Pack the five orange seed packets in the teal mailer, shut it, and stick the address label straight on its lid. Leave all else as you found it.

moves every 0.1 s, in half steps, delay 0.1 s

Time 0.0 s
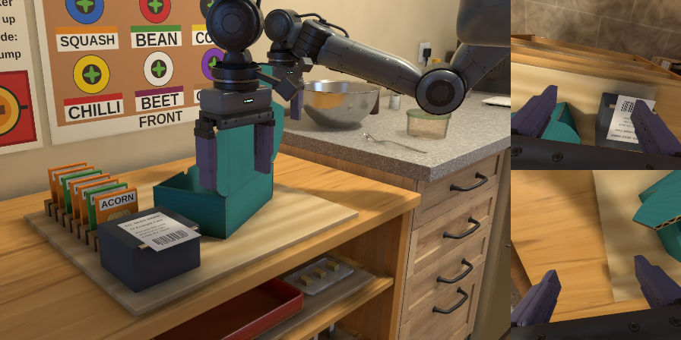C518 R517563530500600500426500432094e598538503 L495559417500600500426500432094e489470348

hold
R500496500 L500496500
R500482500e500482500 L500482500e500482500
R500466500e500464500 L500466500e500462500
R498454500e500456500 L498454500e500458500
R500450500e498456502 L500448500e500464498
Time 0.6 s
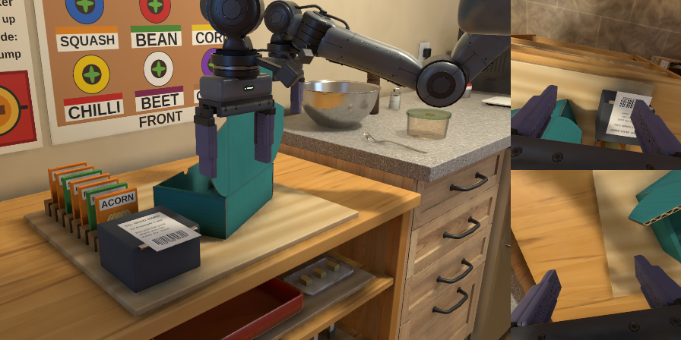C518 R517557530500600500426500432094e598534503 L495553417500600500426500432094e489466348

R500450500e498458502 L500452500e500462498
R500458500e500460500 L500460500e500462500
R500462500e500460500 L500462498e500462500
R500462500e500460500 L500462498e500460500
R500462500e500460500 L500462500e500460502
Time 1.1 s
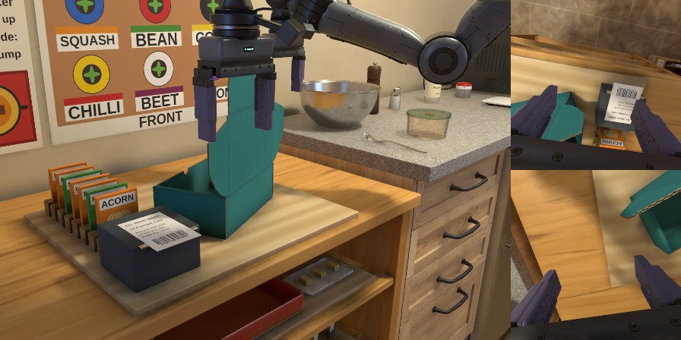C518 R517544530500600500426500432094e598522503 L495540417500600500426500432094e490455348

R500472500e502462498 L500470500e498458504
R500486500e504476499 L500486500e498472502
hold
hold
hold
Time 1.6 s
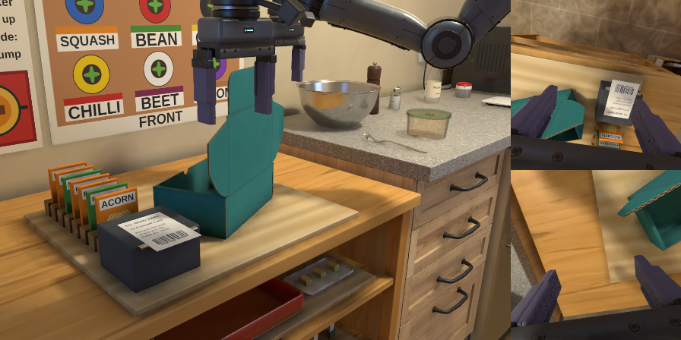C518 R517539530500600500426500432094e598514503 L495536417500600500426500432094e489447348

hold
hold
R500500500 B494497495
B481493484
B466488471
B455484463
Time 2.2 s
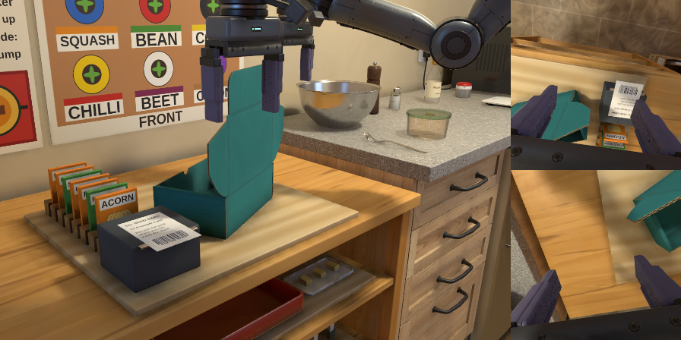C518 R525539530500600500424500435094e603514501 L499535418500600500424500435094e491447349

B451482459
B453483461
B462486468
B475491479
B490496491
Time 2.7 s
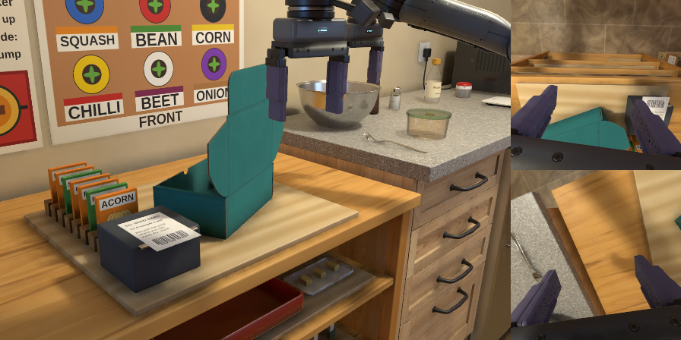C518 R564540528500600500416500446094e639514487 L522536421500600500415500447094e504447354

hold
hold
hold
hold
hold
R510496542520480501460 L470502506498528504460e495458516
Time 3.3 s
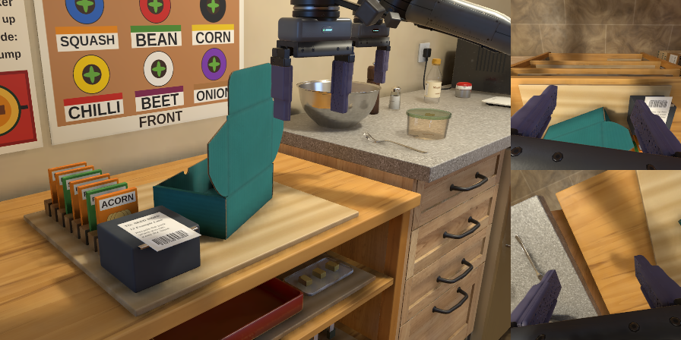C518 R564539528500600500415500447094e639514487 L522535421500600500415500447094e504447354

R522494583540462502460e542510534 L440506511499556510460e494420530
R525490599542454502460e552508539 L433506513499564512460e495438526
R523490593538450502500 L433504513499564512460e499472510
R520492583530446500460 L433506515499564512460e500492502
R518492573518442499460 L431504516499564512500e500494502
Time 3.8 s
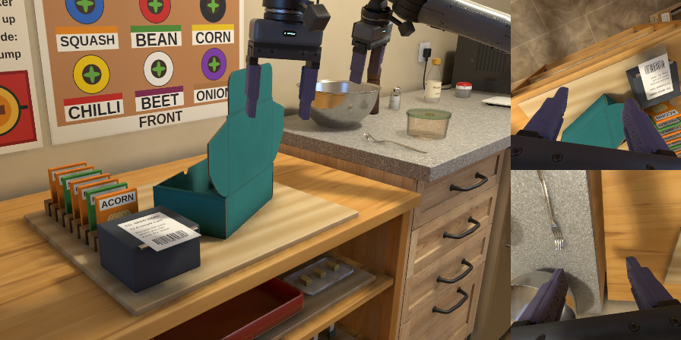C518 R569538548494596529438519424067e649516495 L508537424492600500401492490061e503435359

R515494563508438496472 L431506514499566512500e500498502
R513496553502438494500 L433506513499566512500e502496498
R512498545496438492500 L435506513499564512500
R514496543491438488500 L435504515499564512500
R514496541491438488500 L433504517499566512500
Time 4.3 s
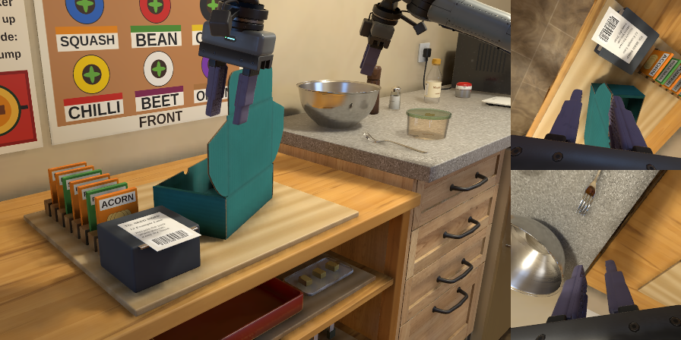C518 R573536565480594527491525404026e648516495 L489538428483598507415482549036e503433359

R514496539491438488500 L433506517499566512500
R514498537491438488500 L435506515499564512500
R514496537491442490500 L439502515499560512500
R509496522496464494500 L462502508498538508500e498506500
hold
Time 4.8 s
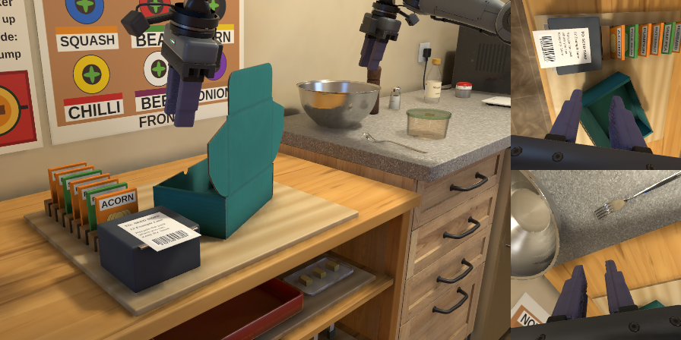C518 R577535576480598506549515414026e638503504 L471540432480596517461476589036e503433360

hold
hold
R500500502
hold
L500500502
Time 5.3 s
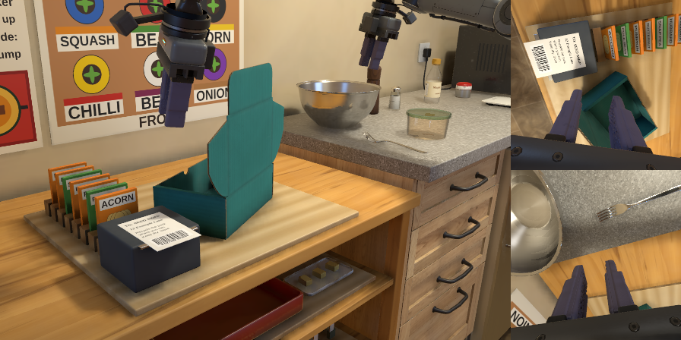C518 R578535577481598505553514416026e638502505 L469540433480596518466476591036e503434360

L496500504502502502500
L490498507504504506500e502514492
L485496513505504510500e501526488
L479496517505506514500e503534482
L471494522507506518500e505546478
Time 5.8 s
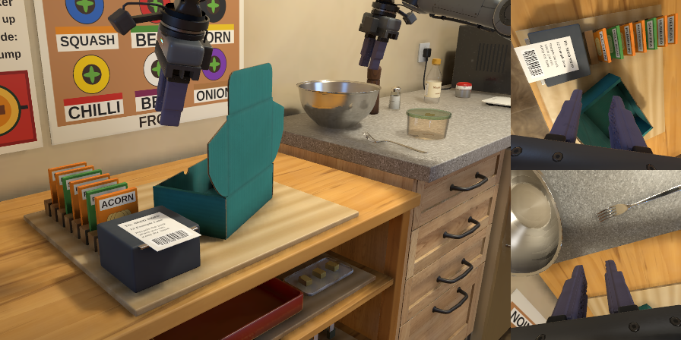C518 R578535577481598505553514416026e638502505 L466539435474594522471471591036e503439357

L465490524507506520500e505558478
L463488524505506524500e507564480
L461488522503506526500e509570480
L459486524503506528500e513580487
L457484520499504528500e516588491
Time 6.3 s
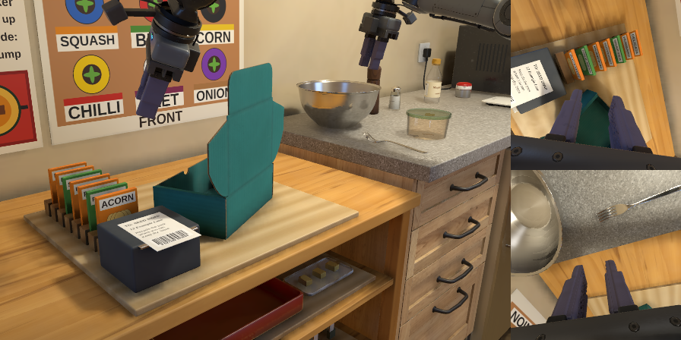C518 R578535577481598505553514416026e638502505 L456536441457586528483462591036e505453353

L461486516497502526500e520594499
L465486514493500526500e522596507
L470490506489498525500e525594519
L476494503487496521500e527594525
L482498501485496515500e530592533
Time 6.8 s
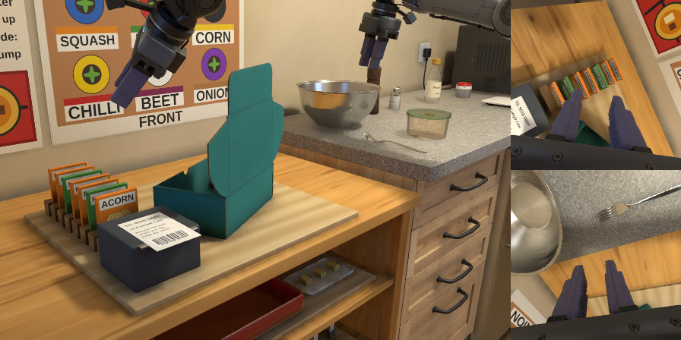C518 R578535577481598505553514416026e638502505 L446533445436574522493466594036e512484355

L490500503483496513500e532588540
L498504500480496509500e534580544
L504508500480498505500e537572548
L508508502480498501500e533562550
L514510503480498499500e531554552
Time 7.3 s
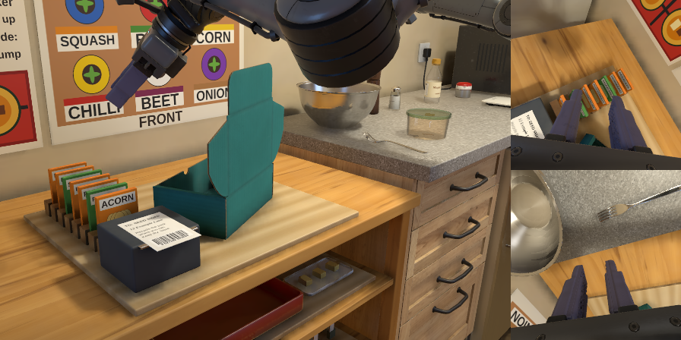C518 R578535577481598505553514416026e638502505 L446534445432573507493483598036e521505368

L516510503482500497500e529544549
L518512503484500495500e526536545
L516508505486500495500e522530541
L514508505488502497500e518522531
L510506503492502496500e511516521
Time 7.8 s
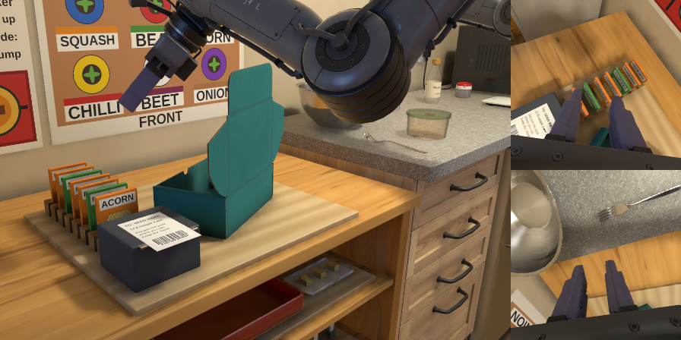C518 R578535577481598505553514416026e638502505 L450536446434575497493497600036e528514379

L506502502494500498500
L504500502
hold
hold
hold
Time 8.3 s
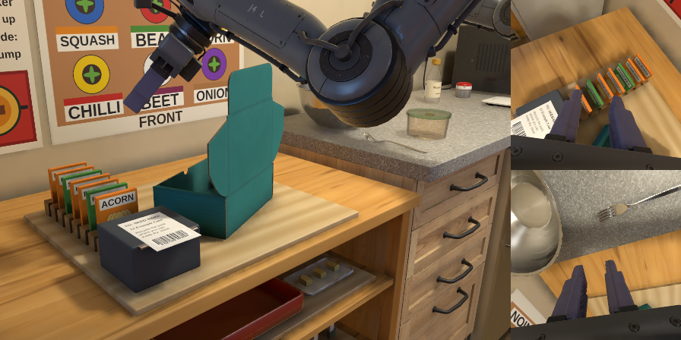C518 R578535577481598505553514416026e638502505 L451537446435576495493501600036e529516382

L505536520499512474500
L512572541495526448500
L523586555495532440500e534512646
L525582549495532440500e512488622
L530582539493530440500e487468593
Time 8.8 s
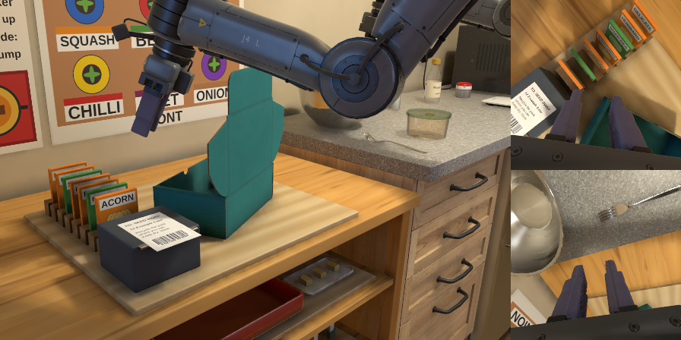C518 R578535577481598505553515416026e638502505 L454552455467594501513503599036e535520405

L535578528489530442500e461450564
L543576510485530445500e444444537
L546568496485528449500e441444515
L534544492490518468500e460462504
L514514495495506490500e486486499
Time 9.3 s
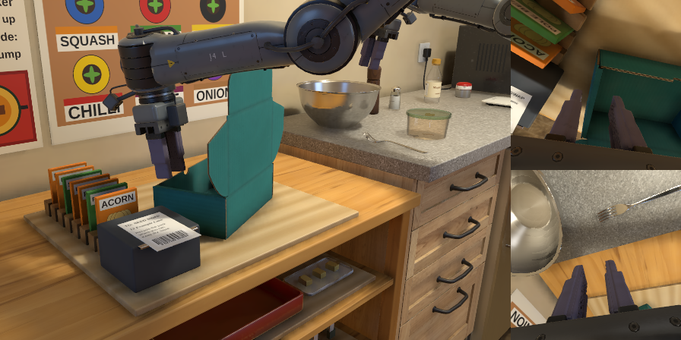C518 R577535577481598505553514416026e638502505 L465572459517598492540500592036e525507420

hold
hold
L502522498500498500496
L506544494
L508550492
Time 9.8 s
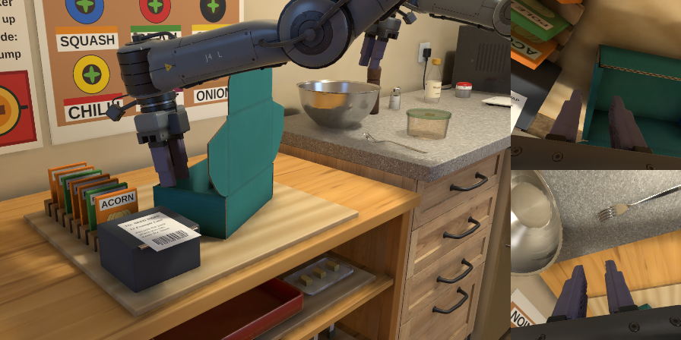C518 R577535577481598505553514416026e638502505 L466576458519598491541500591036e523505419

L508544496
L506526500502500500496
L502508500
L498500500500500500496
hold
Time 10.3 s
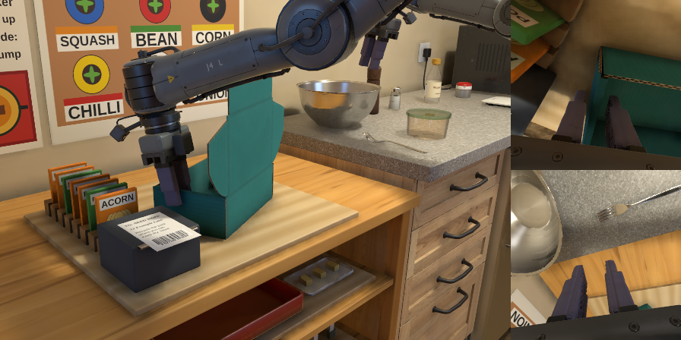C518 R578535577481598505553514416026e638502505 L467584457519598492541500591024e522506417

L500500500500500500496
hold
L500500500500500500496
hold
L500500500500500500496
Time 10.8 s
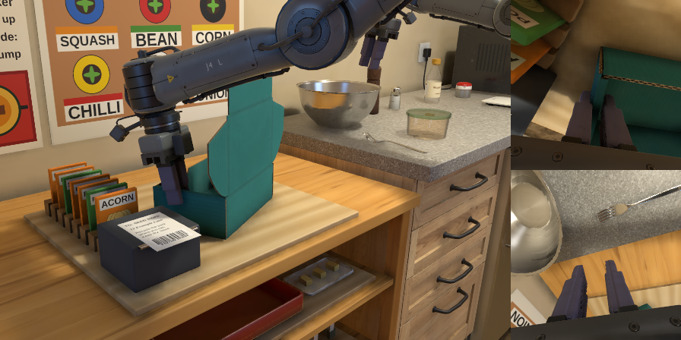C518 R578535577481598505553514416026e638502505 L467584457519598492541500591016e522506417

hold
L500500500500500500497
hold
L502502500500500500497
hold
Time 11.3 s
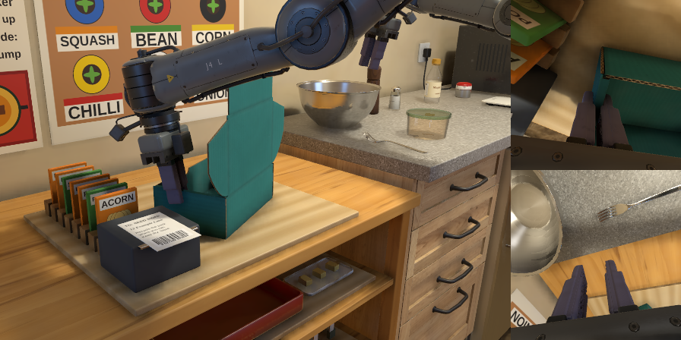C518 R577535577481598505553514416026e638502505 L467584457519598492541500591010e522506417

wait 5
L504502504500496500500
L513500521500474500500
L524500539500450500500
L530500547500440500500e545532520
L528500547500438500500
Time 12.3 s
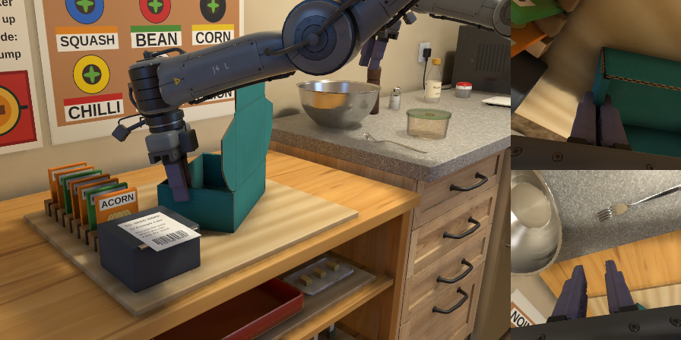C518 R578535577481598505553514416026e638502505 L471583463521598497516500599009e528510420

L528500545500438500500
L528500545500440500500
L528500547500440500500
L526500547500438500500
L526500545500440500500
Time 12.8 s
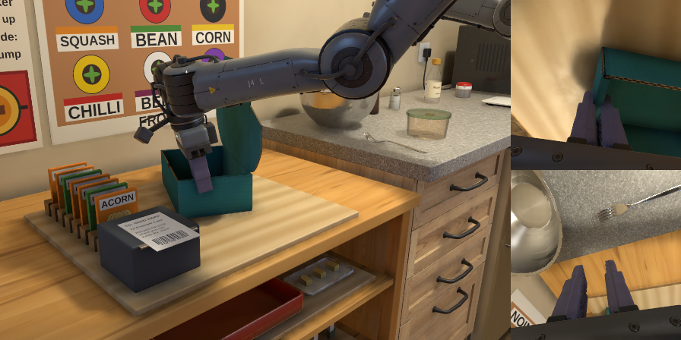C518 R578535577481598505553514416026e638502505 L478583474519598508463500593009e539516423

L526500545500440500500
L526500547500440500500
L526500545500440500500
L524500545500440500500
L524500543500440500500
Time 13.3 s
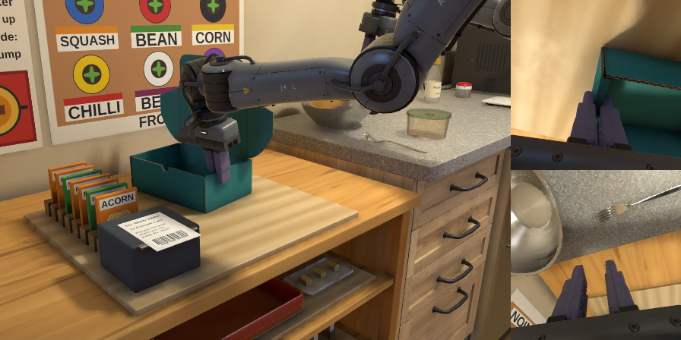C518 R578535577481598505553514416026e638502505 L485583487511598517417500556009e551521425

L526500543500440500500
L526500543500440498500
L524500545500440498500
L524500543500440500500
L526500541500440500500
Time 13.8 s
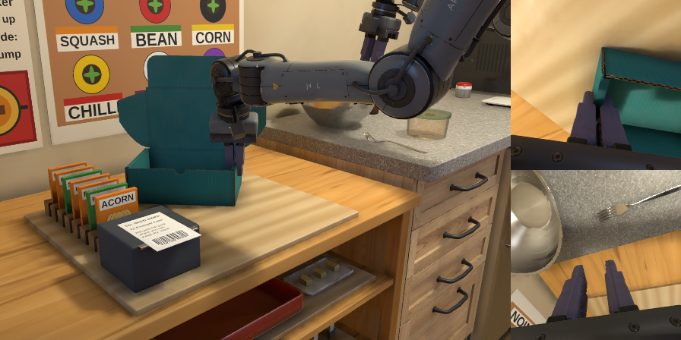C518 R577535577481598505553514416026e638502505 L493583501499598520400500495009e559523426

L526500541500440500500
L524500543500440500500
L524500543500440500500
L526500541500440500500
L524500537502444500525
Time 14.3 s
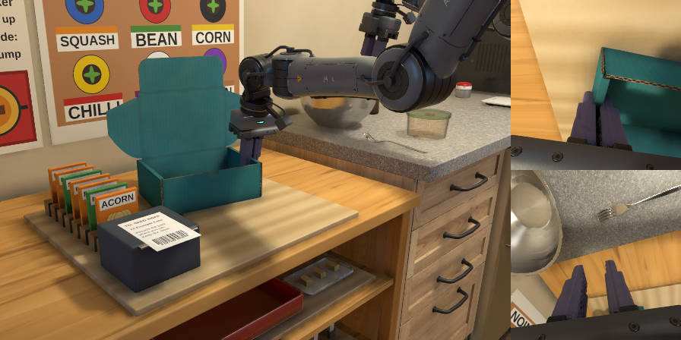C518 R577535577481598505553514416026e638502505 L499583511488598517417500444009e560522430

L515500523502466500500
L506502508500490500500
hold
hold
hold
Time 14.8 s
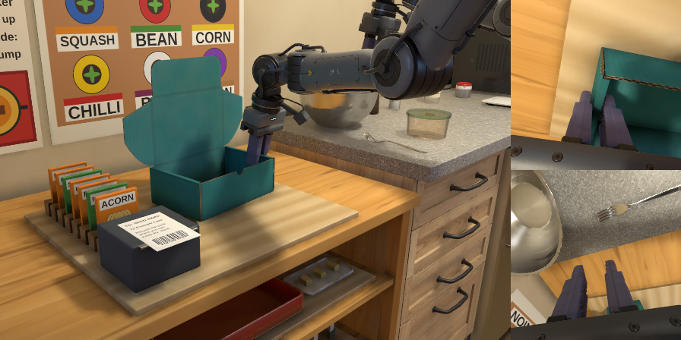C518 R577535577481598505553514416026e638502505 L503584516484598513435500424023e560519435

hold
hold
hold
L506464496506500506540
L512432491515502515540
L514442493525506527540e541542436
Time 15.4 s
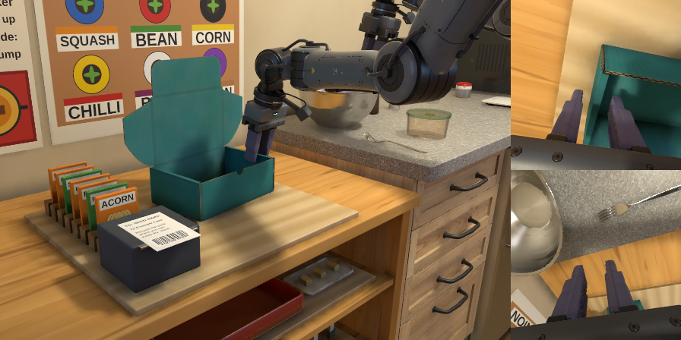C518 R577535577481598505553514416026e638502505 L503578516481597517435500424034e561520433

L510464497538508538540
L508472496542508544540
L501470486542512546540
L484462467538518546540
L471460443532524542540
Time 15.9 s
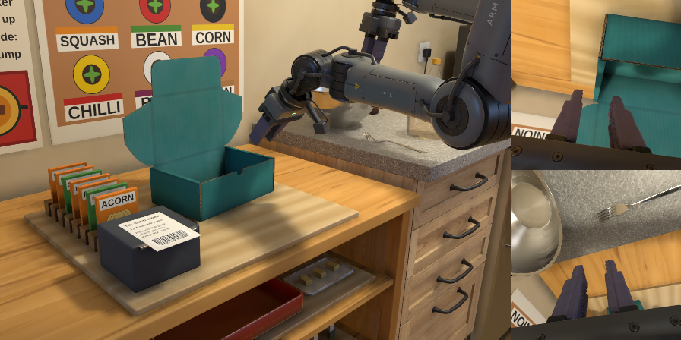C518 R578535577481598505553514416026e638502505 L505567513452571551427500431042e577531412

L460462426518528533536e496508386
L458472420501530520500
L465490434482526495500
L479512451463520472500
L486520465454512460500
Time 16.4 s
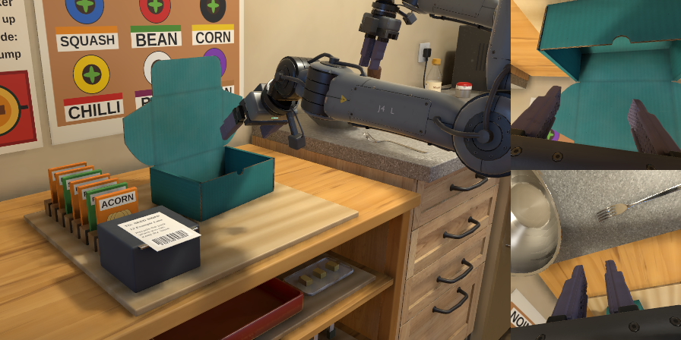C518 R578535576481598504553514416026e638502505 L496561494458565564413492451085e575533388

L494524470454508460500
L501516484471506473500
L504506496
hold
hold
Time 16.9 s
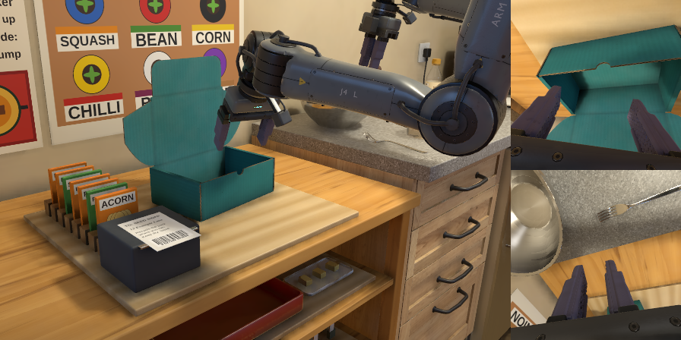C518 R578535576481598505553514416026e638502505 L495565489479586545409500458085e570531407

hold
hold
B502503505
B508512517
B515525534
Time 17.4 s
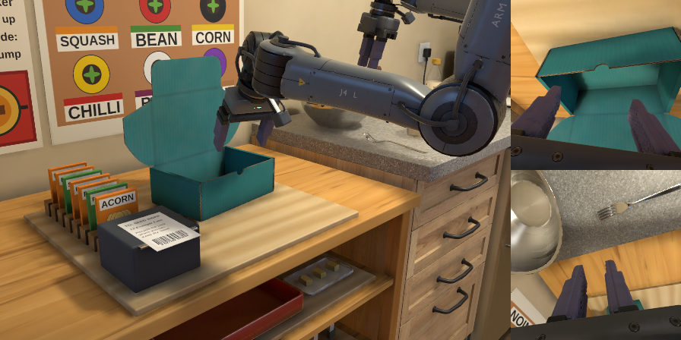C518 R572535575481598504555514418026e634502505 L491565487478587545410500455085e568531406

B521536550
B524543559
B525545561
B523541557
B519534548
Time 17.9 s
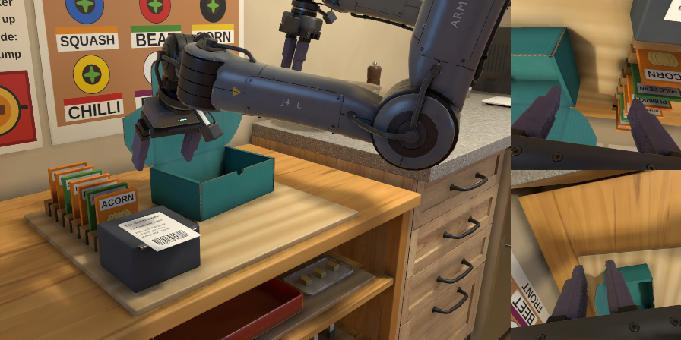C518 R513535555480598500571514431026e589502500 L453564451468586539422500437085e546531389

B513523533
B506510515
hold
hold
hold
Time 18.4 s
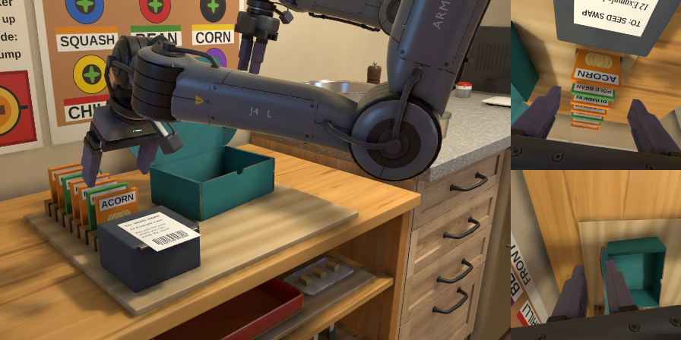C518 R498535547480598499575514436026e577502496 L445565439467587537426500433085e541531383

hold
hold
L492526508
L484550515500500500497
L487558509
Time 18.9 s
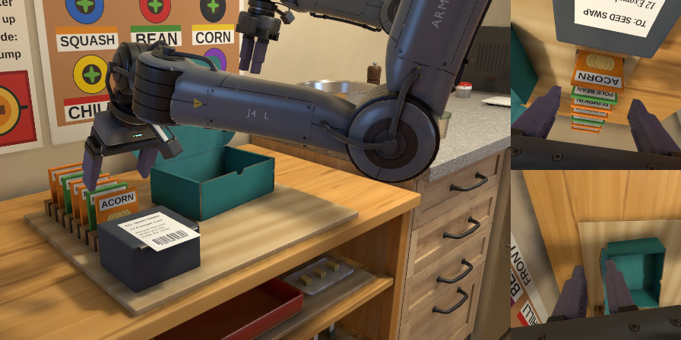C518 R498535547480598499575514436026e577502496 L443570441466587537426500433085e538531380

L497554505
L500534502
L500510500
L500498500500500500497
hold
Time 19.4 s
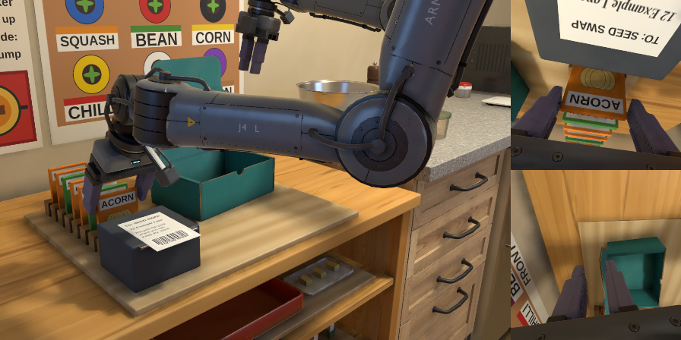C518 R498535547480598499575514436026e577502496 L442578441466587537426500433079e537531376

L500500500500500500497
hold
L500500500500500500497
hold
L500500500500500500497
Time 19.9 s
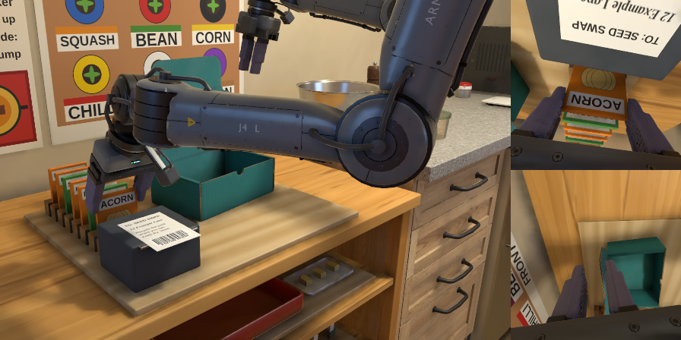C518 R498535547480598499575514436026e577502496 L442578441466587537426500433074e537531376

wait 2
L500492500
L500456500
L500416502
L500400502
L501402504
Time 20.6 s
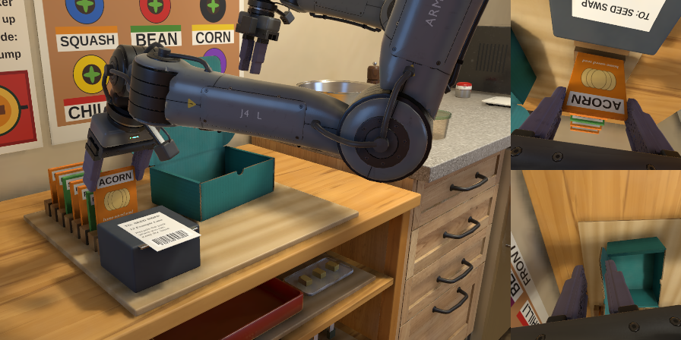C518 R498535547480598499575514436026e577502496 L442565442466586537426500433074e537531381

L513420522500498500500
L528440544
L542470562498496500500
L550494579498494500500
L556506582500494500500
